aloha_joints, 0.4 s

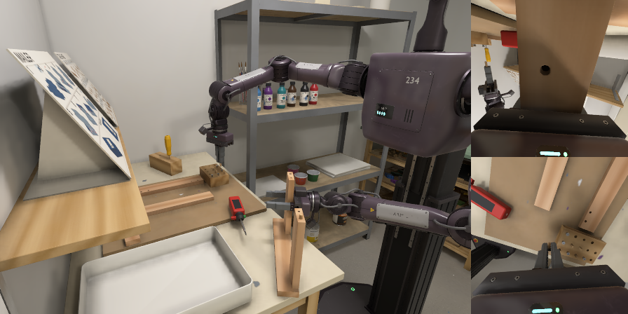R joints 105 61 -122 74 -73 11 75, 513 -469 159, 1 -1 -100, 48 -88 1, 6. L joints 14 12 -82 87 51 -4 20, 461 -138 131, 88 -47 2, 47 88 -1, 59. Torso joints 786. Base. Camera 861 525 574, -36 -86 -36, -92 39 -1
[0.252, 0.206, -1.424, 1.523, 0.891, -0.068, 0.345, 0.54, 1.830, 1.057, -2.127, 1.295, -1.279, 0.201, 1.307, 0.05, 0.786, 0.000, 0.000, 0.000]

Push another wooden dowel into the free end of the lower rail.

[0.253, 0.207, -1.424, 1.525, 0.889, -0.071, 0.345, 0.45, 1.925, 1.083, -2.080, 1.623, -1.370, 0.151, 1.233, 0.00, 0.786, 0.000, 0.000, 0.000]
